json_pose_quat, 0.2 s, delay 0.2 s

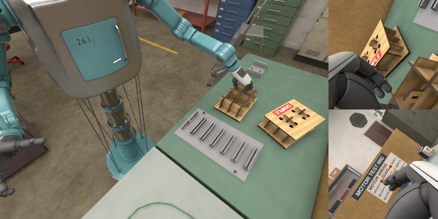R 382 -329 1227, 76 63 16, 65 -76 -4, 96, tips 15 -12 123, 21 106 124, 4 106 125. L 462 532 1033, -7 41 -91, -99 -15 0, 21, tips 15 -28 125, 21 -63 126, 4 -65 126. Base. Camera 720 -162 1587, -53 40 -74, 62 78 -2
{"right": {"position": [0.382, -0.329, 1.227], "rotation": [0.274, -0.615, -0.208, -0.710], "gripper": 0.096, "thumb": [0.015, -0.012, 0.123], "index": [0.021, 0.106, 0.124], "middle": [0.004, 0.106, 0.125]}, "left": {"position": [0.462, 0.532, 1.033], "rotation": [0.136, -0.741, 0.638, 0.161], "gripper": 0.021, "thumb": [0.015, -0.028, 0.125], "index": [0.021, -0.063, 0.126], "middle": [0.004, -0.065, 0.126]}, "base": [0.000, 0.000, 0.000]}

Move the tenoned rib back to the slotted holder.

{"left": {"position": [0.463, 0.534, 0.994], "rotation": [0.136, -0.741, 0.637, 0.166], "gripper": 0.017, "thumb": [0.015, -0.031, 0.125], "index": [0.021, -0.063, 0.125], "middle": [0.004, -0.063, 0.125]}}
